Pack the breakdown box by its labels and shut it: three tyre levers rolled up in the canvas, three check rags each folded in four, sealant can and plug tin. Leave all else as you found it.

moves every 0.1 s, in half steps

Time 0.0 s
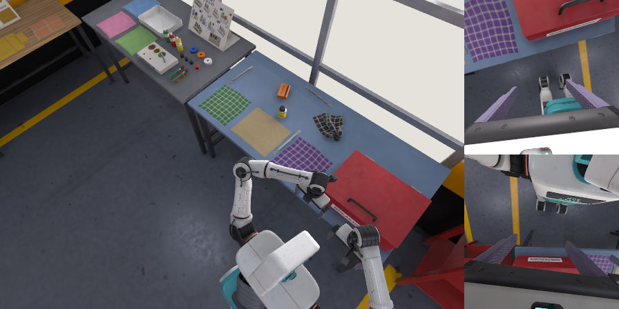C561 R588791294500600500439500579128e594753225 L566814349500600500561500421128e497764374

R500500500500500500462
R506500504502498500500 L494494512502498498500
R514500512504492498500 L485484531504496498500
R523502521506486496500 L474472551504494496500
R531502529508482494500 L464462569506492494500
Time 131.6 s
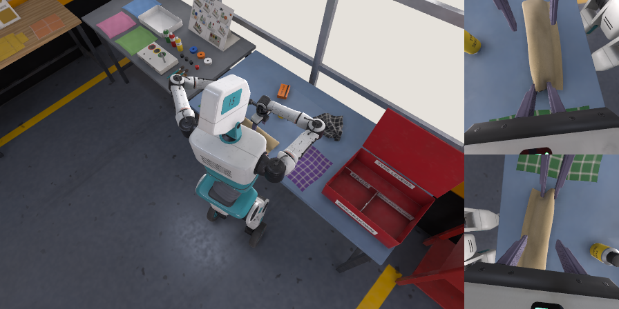C561 R517859490490599510571500570076e583792438 L494873515530591470429500430033e405786520

L500500500500500500490
L500500500500500500490
L500502500500500500493
L500502500500500500493
L500500500500500500490
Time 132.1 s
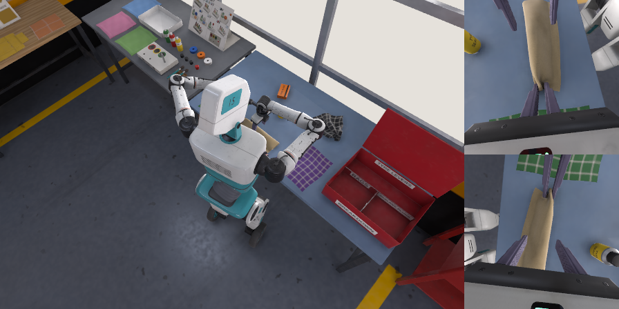C561 R517859490490599510571500570076e583792438 L494873515530591470429500430008e405786520

L500500500500500500495
hold
L500502500500500500494
L500500500500500500494
hold
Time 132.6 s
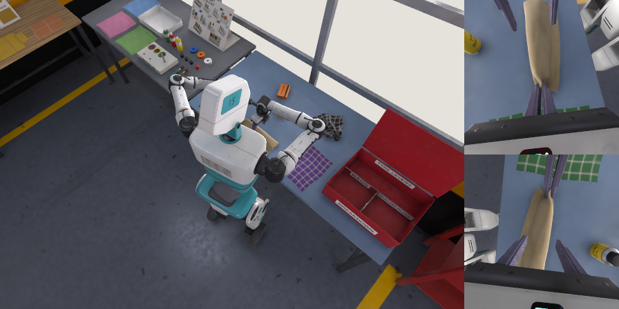C561 R517859490490599510571500570076e583792438 L494873515530590470429500430006e405786520

hold
hold
hold
hold
L502496500
L502490500
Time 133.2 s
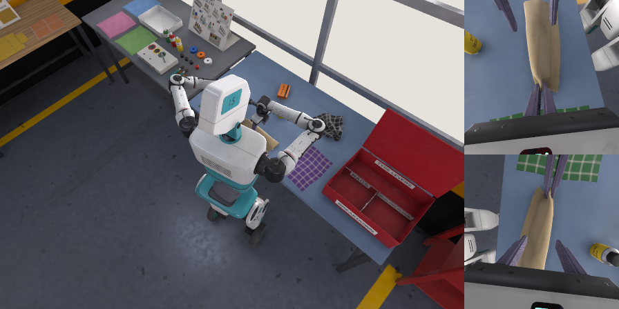C561 R518859490490599510571500570076e584792438 L494873515530590470429500430006e405786520

L502482498
L502478498
L502476500
L502474500e496480498
L502474498e496480498
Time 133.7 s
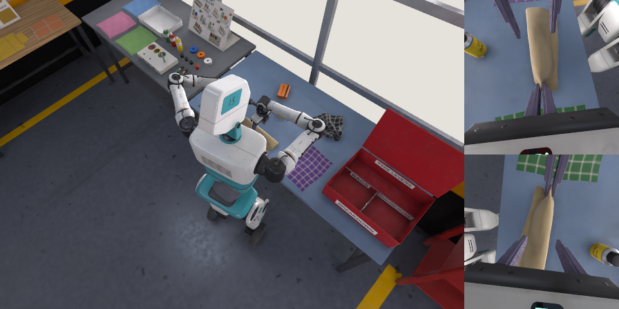C561 R518859490490599510571500570076e584792438 L494868515530591470429500430006e404783520

L502474498e496488498
L500478500
L500484500
L500492500
hold
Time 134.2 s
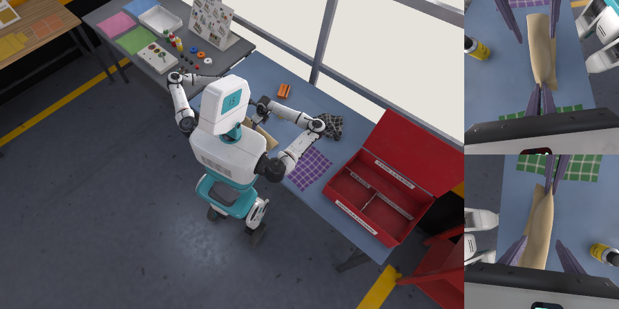C561 R518859490490599510571500570076e584792438 L494863515530591470429500430006e403781520

hold
hold
hold
R498508500 L500498500
R498516500 L500496500
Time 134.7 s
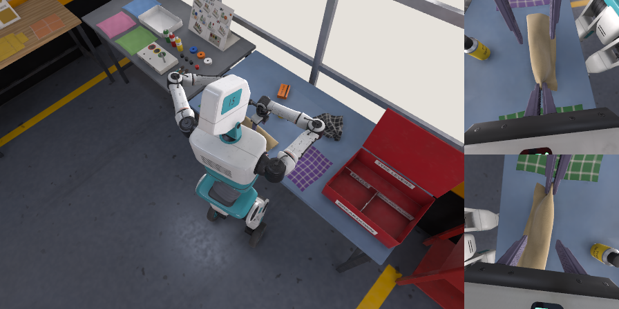C561 R517860490490599510571500570076e583792438 L494863515530591470429500430006e403781520

R498526502 L500494500
R498532502 L500492500
R498534500 L500492500
R498534502 L500492500
R498536502 L500492500
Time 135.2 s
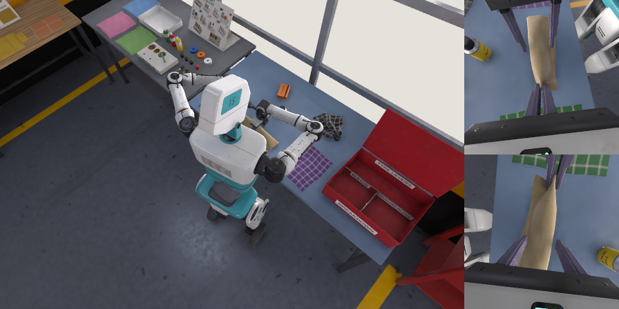C561 R517869491490599510571500570076e583797438 L494862515530591470429500430006e403781519

R498534502 L500492500
R498524502 L500492500
R498516500
R500508500
L500498500
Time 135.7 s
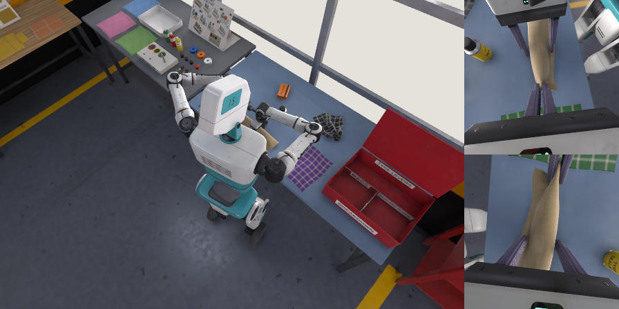C561 R517874491490599510571500570076e582800438 L494861515530591470429500430006e403781519

hold
R500500500
hold
R500500500500500500460
R500500500500500500460
R500500500500500500460
hold
R500500500500500500460
R500500500500500500490
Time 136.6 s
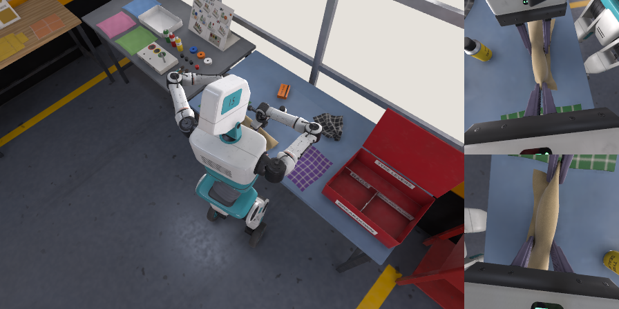C561 R517874491490599510571500570036e582800438 L494861515530591470429500430006e403781519

R500500500500500500490
R500500498500500500490
R500500498500500500490
hold
R500500500500500500490
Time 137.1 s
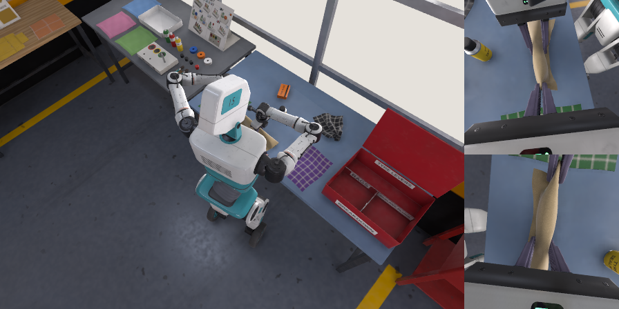C561 R517874491490599509571500570033e582800438 L494861515530591470429500430006e403781519

R500500502502500500490
R500500500502500500490
R500500500500498500490
hold
hold
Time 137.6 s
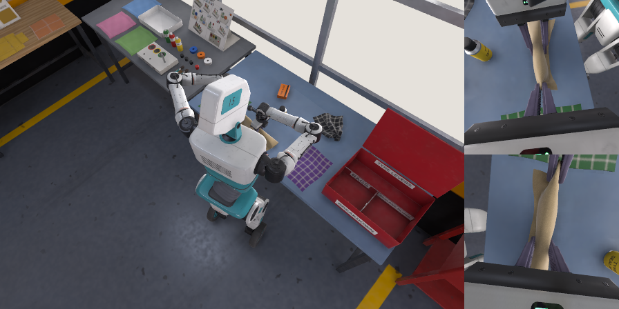C561 R517874491490599510571500570033e582800438 L494861515530591470429500430006e403781519

R500500500500500500490
R500500500500500500490
R500500500500500500490
hold
hold
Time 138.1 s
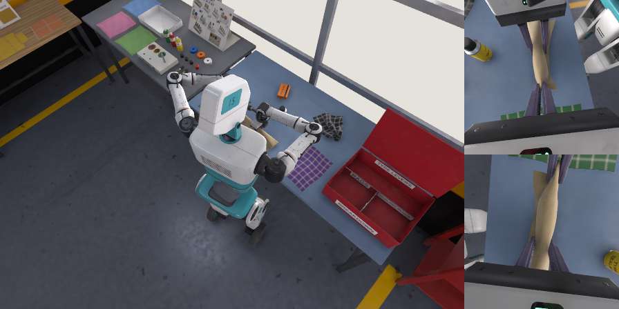C561 R517874491490599509571501570032e582800438 L494861515530591470429500430006e403781519

hold
hold
hold
hold
hold
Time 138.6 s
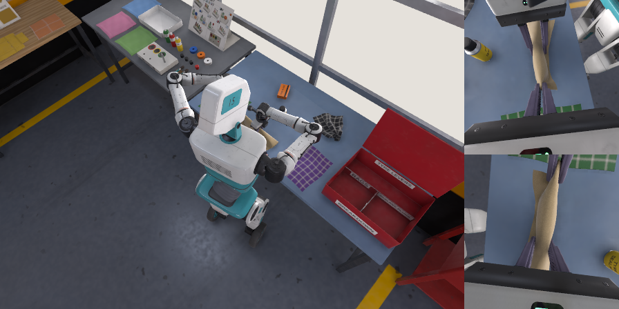C561 R517874491490599510571500570032e582800438 L494860515530591470429500430006e403781519

hold
hold
hold
hold
hold
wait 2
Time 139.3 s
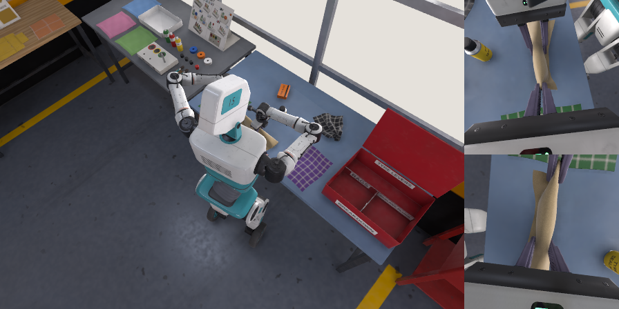C561 R517874491490599510571500570032e582800438 L494860515530591470429500430006e403781519

hold
hold
hold
hold
hold
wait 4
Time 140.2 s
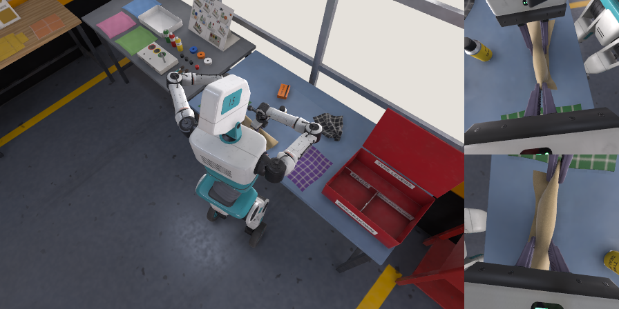C561 R517874491490599510571500570032e582800438 L494860515530591470429500430006e403781519

hold
hold
hold
hold
L500500500500500500540
